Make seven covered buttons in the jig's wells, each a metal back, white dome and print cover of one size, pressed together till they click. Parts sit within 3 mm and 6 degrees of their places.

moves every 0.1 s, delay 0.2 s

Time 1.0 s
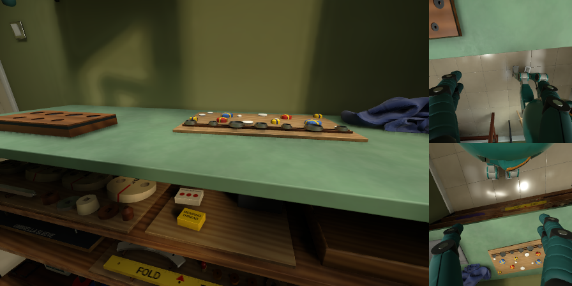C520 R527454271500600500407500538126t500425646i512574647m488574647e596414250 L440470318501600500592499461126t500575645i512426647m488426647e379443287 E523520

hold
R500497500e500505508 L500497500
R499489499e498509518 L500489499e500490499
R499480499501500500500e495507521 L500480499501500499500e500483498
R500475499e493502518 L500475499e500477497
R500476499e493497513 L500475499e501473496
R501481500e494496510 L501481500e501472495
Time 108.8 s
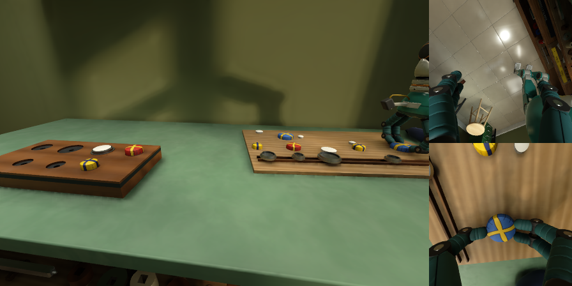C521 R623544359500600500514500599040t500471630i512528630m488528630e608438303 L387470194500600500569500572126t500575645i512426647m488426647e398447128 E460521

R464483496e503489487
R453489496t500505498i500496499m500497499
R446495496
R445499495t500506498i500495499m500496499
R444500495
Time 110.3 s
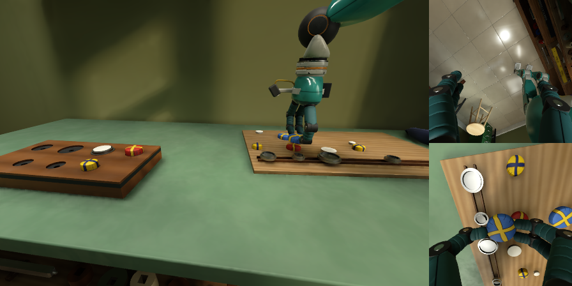C521 R542537351500600500514500599040t500472630i512528631m488528631e599443317 L387470194500600500569500572126t500575645i512426647m488426647e398447128 E460521

R445499495t500513494i500489496m500490496e472525528
R444497495e466520527
R444494494e462518526
R444492494t500514493i500488495m500489496e459518523
R445491495e457518520
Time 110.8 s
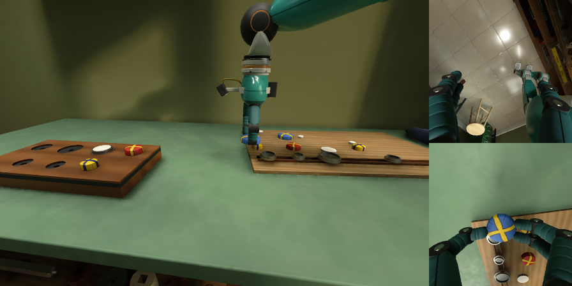C521 R512535349500600500514500599039t500472630i512528631m488528631e582456332 L387470194500600500569500572126t500575645i512426647m488426647e398447128 E460521

R445491495500501501500
R445493494
R445495494
R444497494
R444499494
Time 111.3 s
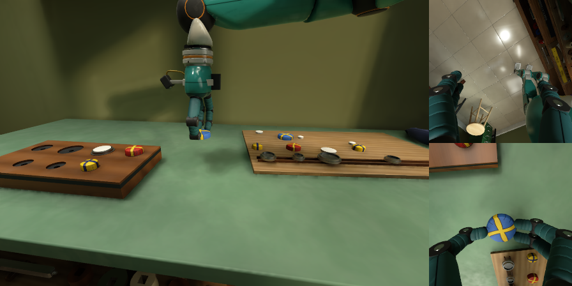C521 R482532346500600500515500599039t500472630i512528631m488528631e556465341 L387471194500600500569500572126t500575645i512426647m488426647e398447128 E460521

R445500495e445506499
R446501495e446504495
R447502494e448505491
R454503495e455505489
R463503496e463504489
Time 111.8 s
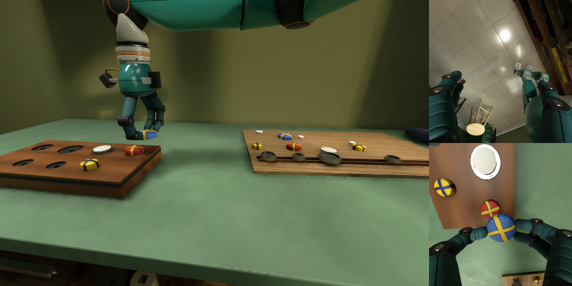C521 R452532343500600500515500599039t500472630i512528631m488528631e527469340 L387470194500600500569500572126t500575645i512426647m488426647e398447128 E460521

R474503498
R484502498
R492501499
hold
hold
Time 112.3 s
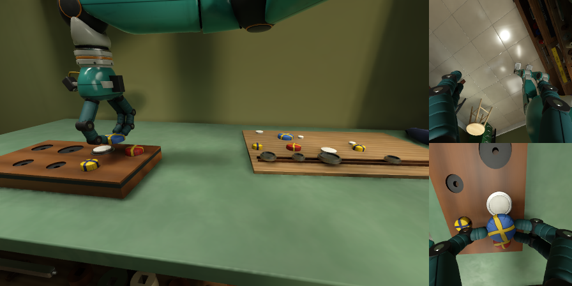C521 R439533342500600500515500599039t500472630i512528631m488528631e514470336 L387470194500600500569500572126t500575645i512426647m488426647e398447128 E460521

hold
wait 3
R493502501
R487505502
R484506501
R486507501
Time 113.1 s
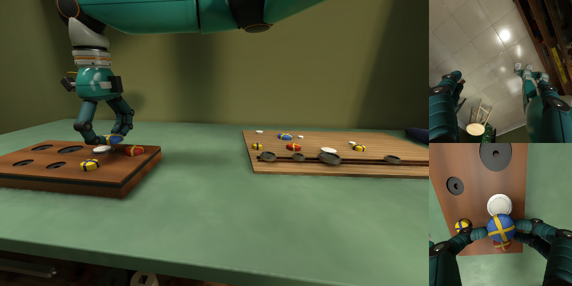C521 R437534342500600500515500599039t500472630i512528631m488528631e511471334 L387470194500600500569500572126t500575645i512426647m488426647e398447128 E460521

R491507501
R496507501
R499507501
R499508500
R499508500
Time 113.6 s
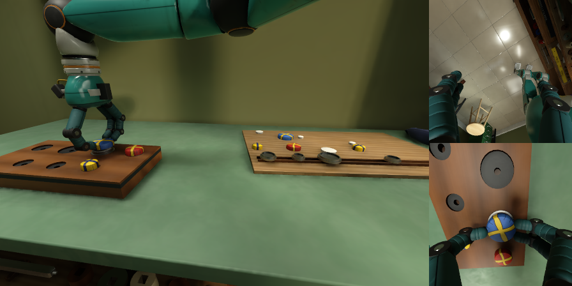C521 R432537343500600500515500599039t500472630i512528631m488528631e506473332 L387470194500600500569500572126t500575645i512426647m488426647e398447128 E460521

R500509500
R501509500
R501511500
R500511500
R500510500499500499500t500511496i500491498m500491498
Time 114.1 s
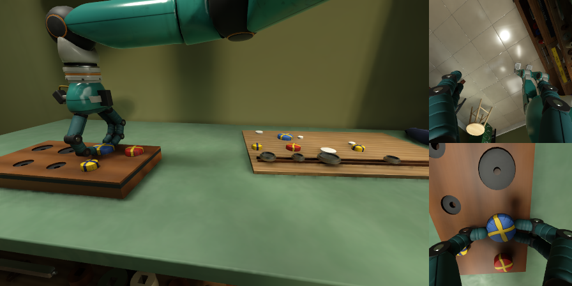C521 R432540343499600501515500599040t500472629i512529630m488528630e506475332 L387471194500600500569500572126t500575645i512426647m488426647e398447128 E460521

R500505500t500504499i500497500m500497500
R500500500t500499500i500501500m500501500
R500499499t500498500i500502500m500502500
Rt500497500i500503500m500503500
hold
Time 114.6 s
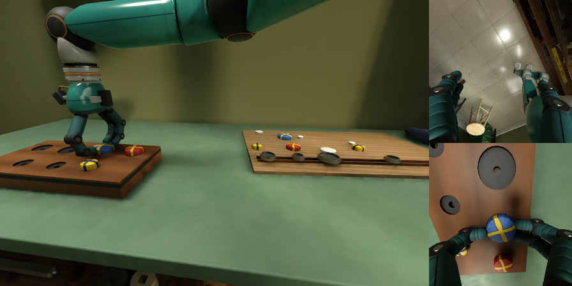C521 R432540343500600500515500599041t500471629i512529630m488528630e506474331 L387471194500600500569500572126t500575645i512426647m488426647e398447128 E460521

hold
R501495501t500498500
R503489501t500506501i500496501m500496501
R512484501i500489501m500489501
R522483501i500489500m500489500e524488513
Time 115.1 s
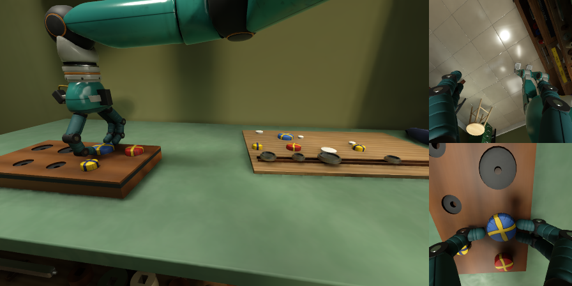C521 R432538343500600500515500599046t500468629i512531630m488531630e507473332 L387470194500600500569500572126t500575645i512426647m488426647e398447128 E460521

R536486502t500503500i500495500m500495500e537488517
R546491502t500502500i500496500m500497500
R552496503t500502500i500498500
R553499502t500503500
R554500502t500499500
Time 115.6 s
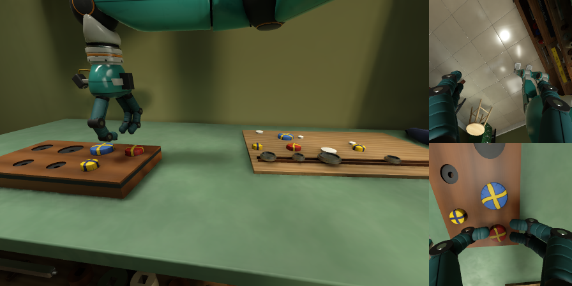C521 R450531343500600500515500599029t500475630i512521631m488521631e528469340 L387470194500600500569500572126t500575645i512426647m488426647e398447128 E460521

R554501502t500503499i500497499m500497499
R553501502t500502500i500500499m500499500
R553502501t500504499i500498499m500497499e551487496
R553504501t500501500i500501500m500501500
R553506501
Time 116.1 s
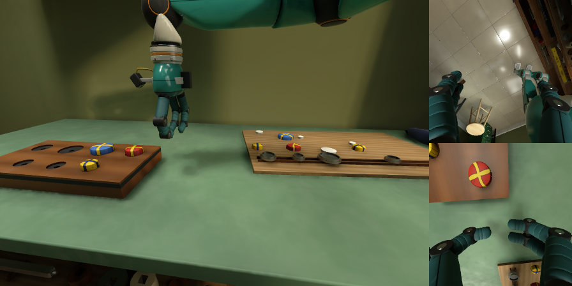C521 R479531344500600500515500599024t500478629i512519630m488519631e557465341 L387470194500600500569500572126t500575645i512426647m488426647e398447128 E460521

R553508500
R553509500
R553508500
R553507500
R554505500
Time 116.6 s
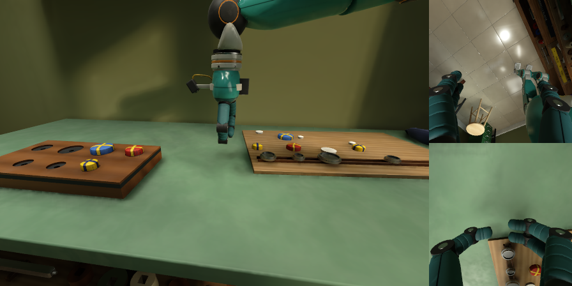C521 R508535344500600500515500599024t500479629i512519630m488520631e582457332 L387470194500600500569500572126t500575645i512426647m488426647e398447128 E460521

R554503499
R554501498
R554500498
R554500498500499499500
R553500498e518476467
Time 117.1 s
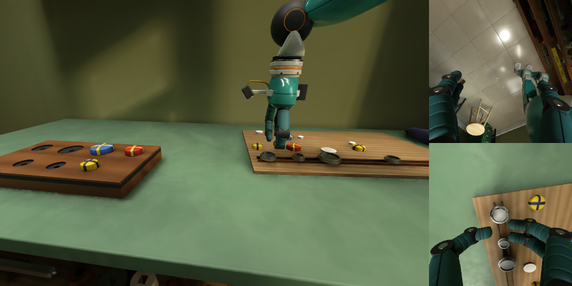C521 R537537343500600499515501599024t500479629i512519630m488520631e600442315 L387470194500600500569500572126t500575645i512426647m488426647e398447128 E460521

R554500498e515479467
R554500498e512480469
R554500497e509482472
R554500497e508485474
R552501496
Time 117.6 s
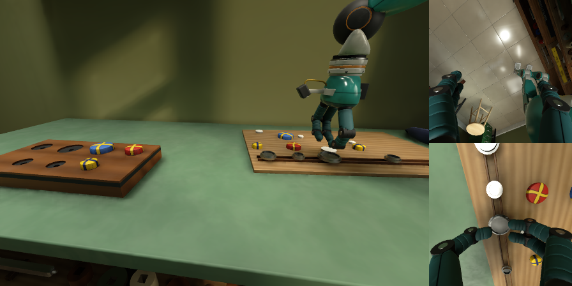C521 R566536342500600500514500599024t500479629i512519630m488520631e607430298 L387470194500600500569500572126t500575645i512426647m488426647e398446128 E460521

R550501496
R544501496
R536502497
R524502498
R515501499
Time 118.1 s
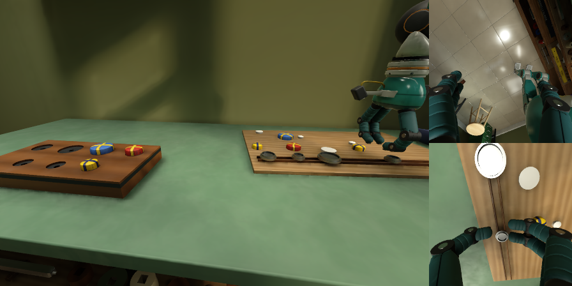C521 R592537340500600500514500599024t500479629i512519630m488520631e609426289 L387470194500600500569500572126t500575645i512426647m488426647e398447128 E460521

R508500500
hold
hold
hold
hold
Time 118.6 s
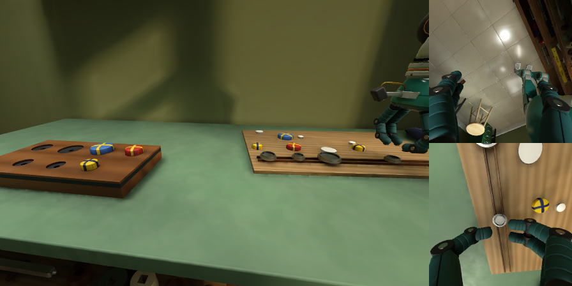C521 R598538340500600500514500599024t500479629i512519630m488520631e610426288 L387470194500600500569500572126t500575645i512426647m488426647e398447128 E460521

R499505499
R498510499
R498512499
R499511500
R500509499
R500505500t500504500i500496500m500496500
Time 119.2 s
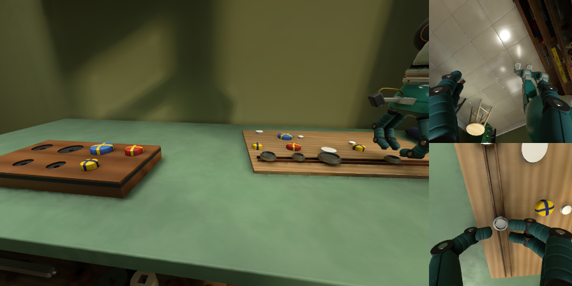C521 R598542339500600500514500599024t500479629i512519630m488520631e609428291 L387470194500600500569500572126t500575645i512426647m488426647e398447128 E460521

R500503500t500505500m500495500
Ri500496500m500495500
R500501500t500503500i500496500m500495500
Rt500503500i500496500m500495500
Rt500498500i500501500m500499500
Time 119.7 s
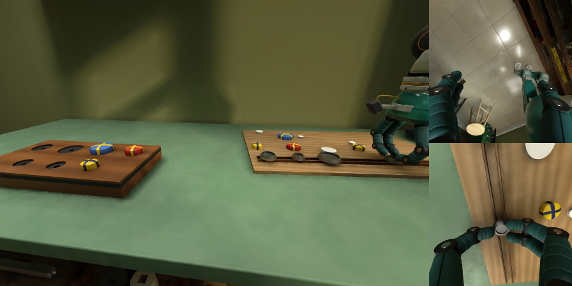C521 R598544339500600500514500599015t500483629i512516630m488515631e609428292 L387470194500600500569500572126t500575645i512426647m488426647e398447128 E460521

Rt500500499i500499499m500498498
R500500500t500502497i500498498m500497497
R500494500t500503498i500497499
R498488500t500502499i500499500m500499499
R489482501m500498499
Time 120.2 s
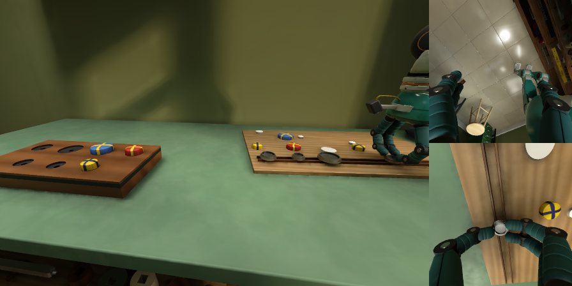C521 R598544339500600500514500599015t500483629i512515630m488514630e609428292 L387470194500600500569500572126t500575645i512426647m488426647e398447128 E460521

R478480503i500498499
R463485504t500504499i500497499m500497499e499500502
R451491505
R445496506
R443499505i500496498m500496499
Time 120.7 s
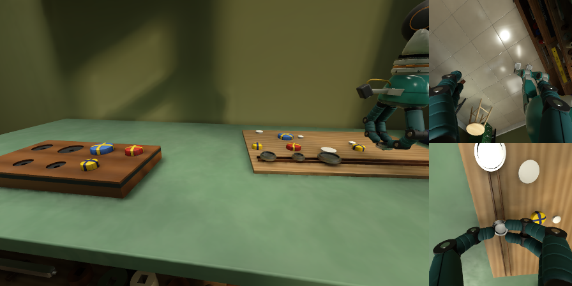C521 R585535341500600500514500599015t500483629i512515630m488514630e608427291 L387470194500600500569500572126t500575645i512426647m488426647e398447128 E460521

R443501504
R443501503t500504498
R443500502500500501500
R443500501
R443500500
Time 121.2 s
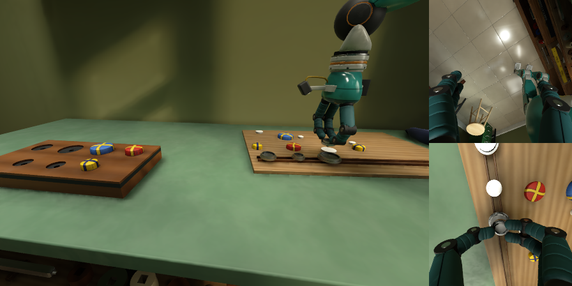C521 R555535343501600499514500599014t500483630i512514630m488514631e603435308 L387470194500600500569500572126t500575645i512426647m488426647e398447128 E460521

R443500499t500505497
R444499498i500496498
R444498497
R443496497e462528531
R443494496501501501500m500496498e457522528
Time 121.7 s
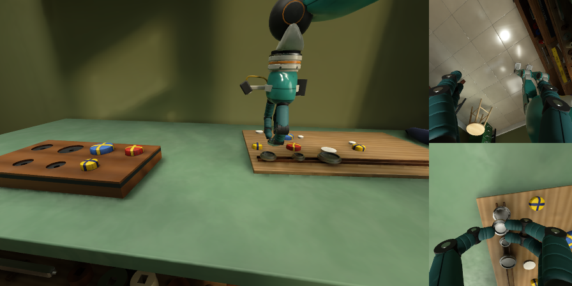C521 R524534343500600499514500599014t500483630i512514630m488514631e590452326 L387470194500600500569500572126t500575645i512426647m488426647e398447128 E460521

R444492495
R445491493500500500500
R445491493
R445494492
R445496491
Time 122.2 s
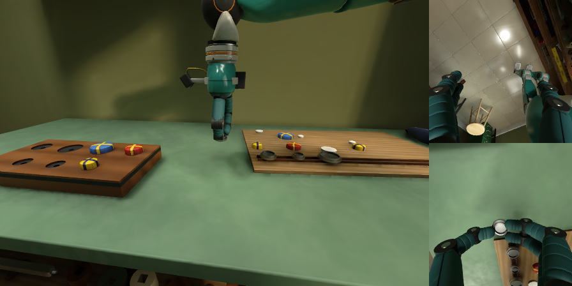C521 R494530340500600500515500599014t500483630i512514630m488514631e565463339 L387470194500600500569500572126t500575645i512426647m488426647e398447128 E460521

R444498490
R444499489e444507500
R445500489e445505496
R445500488e446504492
R446502486
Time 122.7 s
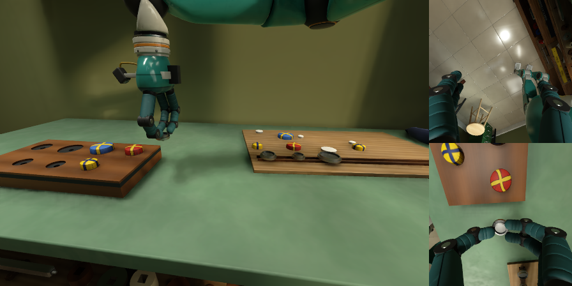C521 R463528335500600500514500599014t500483630i512514630m488514631e535468341 L387470194500600500569500572126t500575645i512426647m488426647e398446128 E460521

R446501486
R449504486
R455505487
R464506490
R475505493
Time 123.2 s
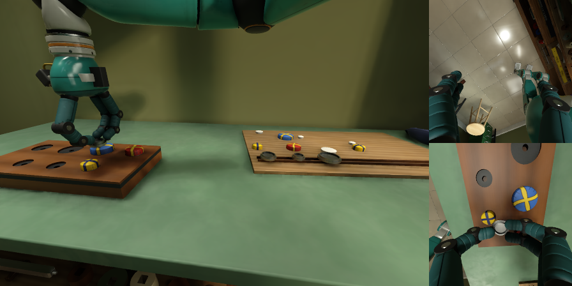C521 R435530328501600500514500599014t500483630i512514630m488514631e507471332 L387470194500600500569500572126t500575645i512426647m488426647e398447128 E460521

R484504495
hold
R498500499
R500500500
hold
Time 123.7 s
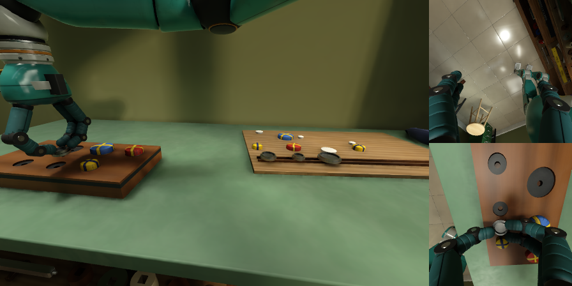C521 R425532325500600500514500599014t500483630i512514630m488514631e500472328 L387470194500600500569500572126t500575645i512426647m488426647e398447128 E460521

hold
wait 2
R494504501
R489508502
R487510502
R489510502500500500500
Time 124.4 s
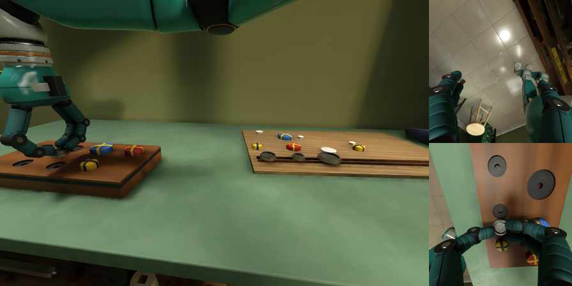C521 R422534325500600500514500599014t500483630i512514630m488514631e497473326 L387470194500600500569500572126t500575645i512426647m488426647e398447128 E460521

R493509501
R497508501
R499507501
R500505500
R500504499
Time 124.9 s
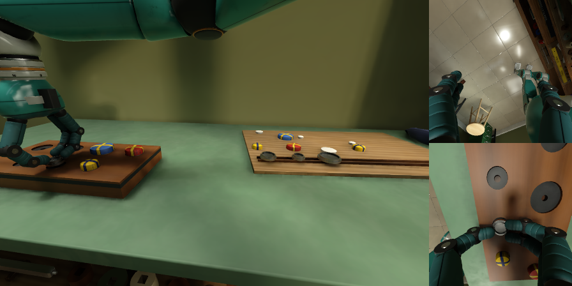C521 R419539326500600500514500599014t500483630i512514630m488514631e494476323 L387470194500600500569500572126t500575645i512426647m488426647e398447128 E460521

R500504500t500504498m500497499
R500503500t500501499i500499499m500499499
Rt500499500i500501500m500501500
Rt500498500i500502500m500502500
Rt500496500i500503500m500503500
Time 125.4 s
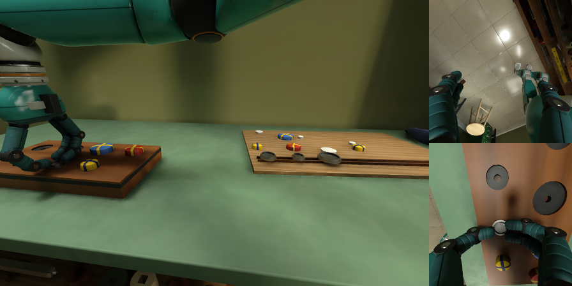C521 R419540326500600500514500599015t500483629i512515630m488514631e494476323 L387470194500600500569500572126t500575645i512426647m488426647e398447128 E460521

Rm500503500
Rt500499500i500502500m500503500
hold
hold
hold
hold
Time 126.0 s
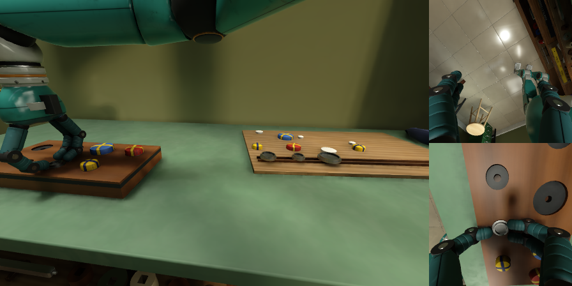C521 R419540326500600500514500599021t500480629i512518630m488519631e494477323 L387470194500600500569500572126t500575645i512426647m488426647e398447128 E460521

hold
R501494500
R503488501t500501500m500499499e503490504
R511482503t500503499i500499499m500497498
R523481506500499500500t500503500i500498500m500497499
R537485509499497500500t500502500i500499500m500499500
R546491512499496500500t500503499i500498500m500498500
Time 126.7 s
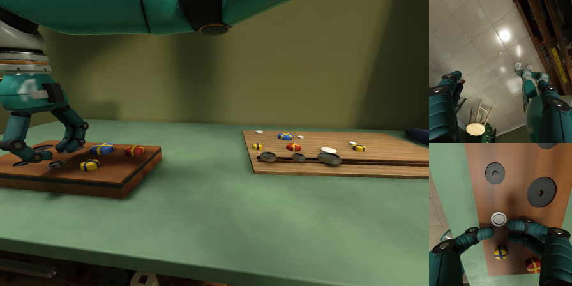C521 R424534327500600501514499599018t500482629i512517630m488517630e499472327 L387471194500600500569500572126t500575645i512426647m488426647e398447128 E460521

R552496514500496499500t500504498i500496499m500497499
R553499514500495499500t500499500i500499500m500499500e552496521
R554500513499494500500t500501500i500498500m500498500e552494517
R554500513499494500500t500498502i500501501m500501501
R554500514500494499500
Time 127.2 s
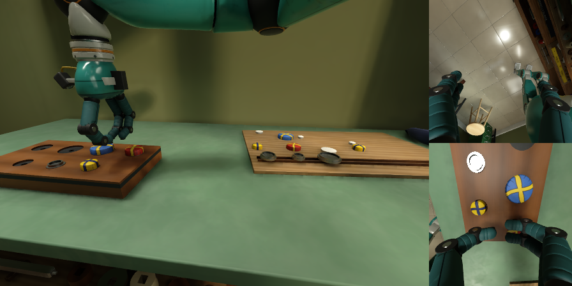C521 R452531334500600500505500600013t500484628i512515630m488514630e527470340 L387470194500600500569500572126t500575645i512426647m488426647e398447128 E460521

R553501514500494499500
R553501514499493499500
R554501514499493499500
R554503514500493500500
R553505513500492500500e548485490
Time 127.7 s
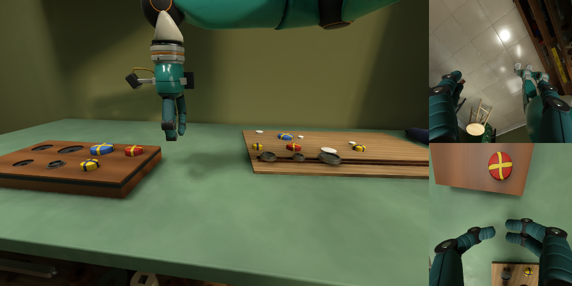C521 R481531341500600500493500600015t500483630i512515631m488515630e556467341 L387471194500600500569500572126t500575645i512426647m488426647e398447128 E460521

R553508513500492499500e545484487
R553508514500493499500e543485484
R553507514500493500500e542482481
R554508513500492500500
R554505513500492500500
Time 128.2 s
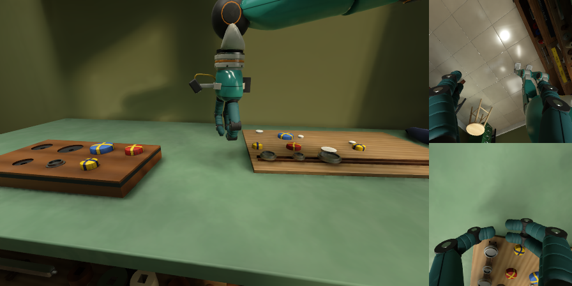C521 R510535349500600500479500598015t500483630i512515631m488515630e581458333 L387470194500600500569500572126t500575645i512426647m488426647e398447128 E460521

R554504514499492499500
R553501514500493499500
R553500514500493500500
R554500513500493500500
R555500513500493500500
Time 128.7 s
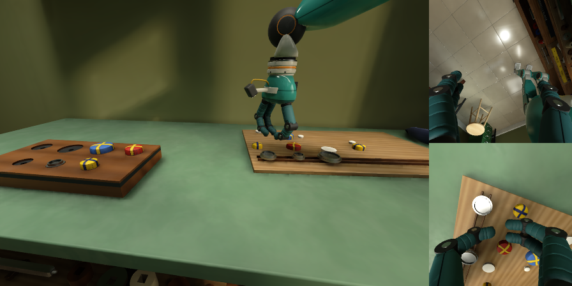C521 R539536356500600500465500594015t500483630i512515631m488515630e597446320 L387470194500600500569500572126t500575645i512426647m488426647e398447128 E460521

R554500513500493499500
R553500514500493499500
R553500514500494500500
R554500513500495500500
R553501513500495500500
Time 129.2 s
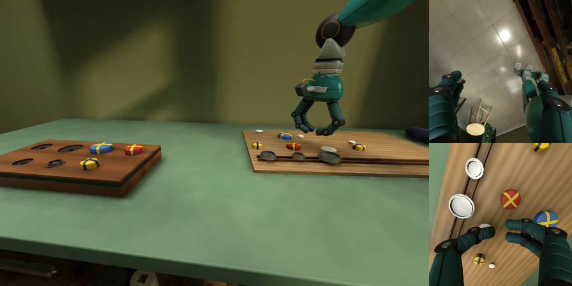C521 R568537363500600500454500589015t500483630i512515631m488515630e602437310 L387470194500600500569500572126t500575645i512426647m488426647e398447128 E460521

R551502512500495500500
R544504511500496499500
R536504509
R525504506500499500500
R515502504
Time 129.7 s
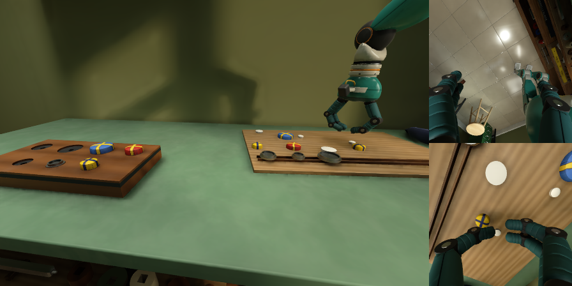C521 R593538369500600500448500585015t500483630i512515631m488515630e603436308 L387470194500600500569500572126t500575645i512426647m488426647e398447128 E460521

R507501502
hold
hold
R500500500
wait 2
R501507500
R501513500
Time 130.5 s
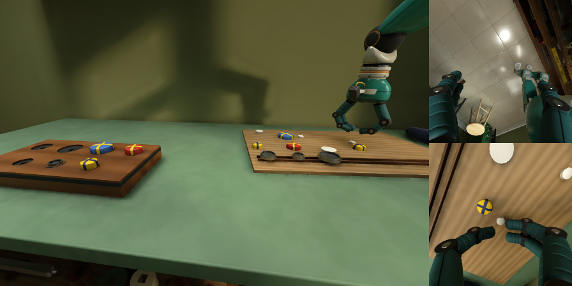C521 R598539370500600500448500585015t500483630i512515631m488515630e603437309 L387470194500600500569500572126t500575645i512426647m488426647e398447128 E460521

R500516500
R500516500
R500512500
R500508500t500505500i500496500m500496500
R500504500t500506500i500495500m500495500
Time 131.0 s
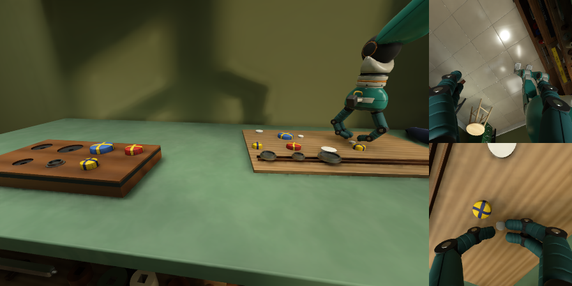C521 R598546370500600500448500585015t500483630i512515631m488515630e602440312 L387470194500600500569500572126t500575645i512426647m488426647e398447128 E460521

R500502500i500495500
Rt500504500i500495500m500495500
Rt500499499i500499499m500499499
Rt500501498i500498498m500498498
Rt500503496i500496497m500497497
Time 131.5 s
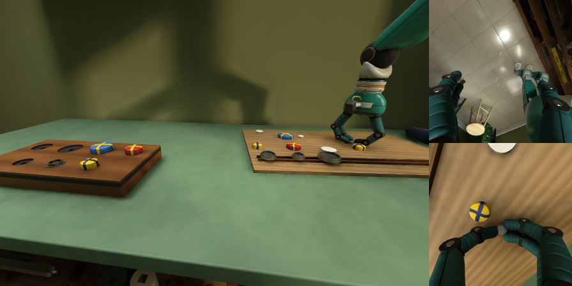C521 R598547370500600500448500585007t500487630i512512632m488511631e602441312 L387470194500600500569500572126t500575645i512426647m488426647e398447128 E460521

R500500500t500505497m500496498
R500494500
R499488499
R492482497
R482478495500501500500
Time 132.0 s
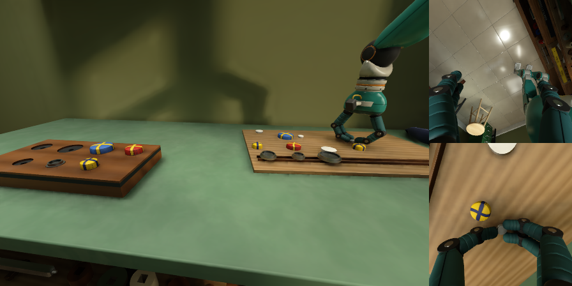C521 R598545370500600500448500585007t500488629i512512631m488511630e603440311 L387470194500600500569500572126t500575645i512426647m488426647e398447128 E460521

R468481492500503500500e504492491
R456488489500504500500
R450495488500504500500
R448499487499505500500
R446500486499506500500
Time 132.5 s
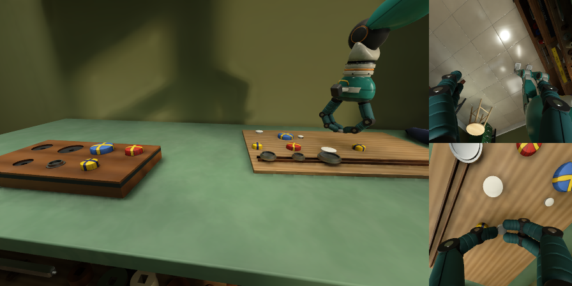C521 R579537365500600500452500588007t500488629i512512631m488511630e603436308 L387470194500600500569500572126t500575645i512426647m488426647e398447128 E460521

R446500486500506500500
R447501486500506501500
R447500487500507501500
R447500487500507501500
R447500486500508500500
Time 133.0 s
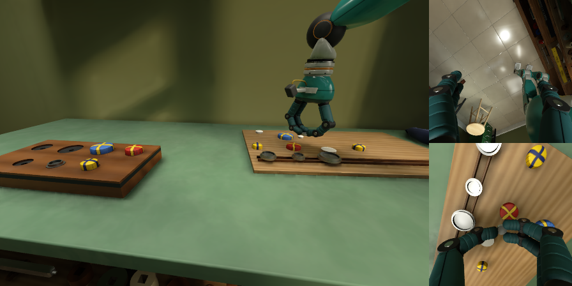C521 R550537358500600500462500593007t500488629i512512631m488511631e600442315 L387470194500600500569500572126t500575645i512426647m488426647e398447128 E460521

R447500486500508500500
R446500486500508500500
R447498486500508501500e472521524
R447496487500508501500
R447494487500507500500t500503499i500495497
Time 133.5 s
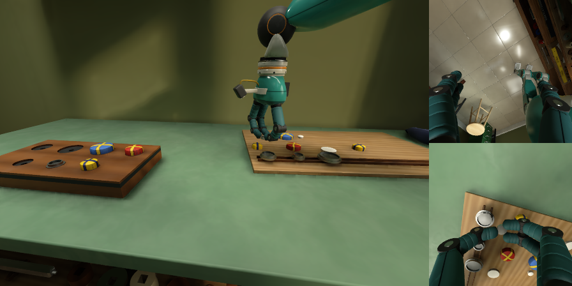C521 R522536350500600500476500597007t500488629i512512631m488511631e589454328 L387470194500600500569500572126t500575645i512426647m488426647e398447128 E460521

R447493486500508500500
R447492486500508501500
R448492486500507500500
R448493486500507500500
R447495486500508500500
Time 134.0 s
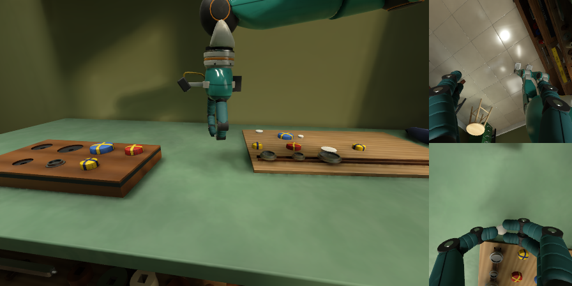C521 R493532343500600500489500599007t500487629i512511631m488511630e567464339 L387470194500600500569500572126t500575645i512426647m488426647e398447128 E460521

R447497486500507501500e448509506
R447499486500507501500e448507502
R447500486500506500500e446507498
R447501486500506500500
R448500486501506501500
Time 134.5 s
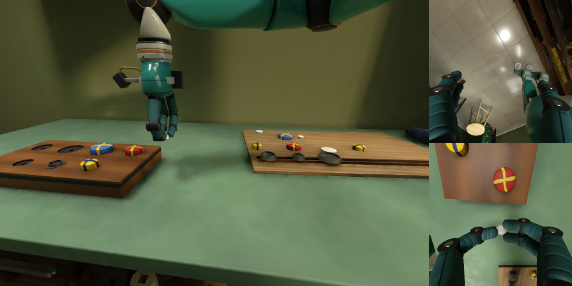C521 R464531336500600499503501600007t500487629i512511631m488511630e539470341 L387470194500600500569500572126t500575645i512426647m488426647e398447128 E460521

R448500486501505501500
R448501486500504501500
R450503487500504500500
R457504489500503500500
R466504491500502501500
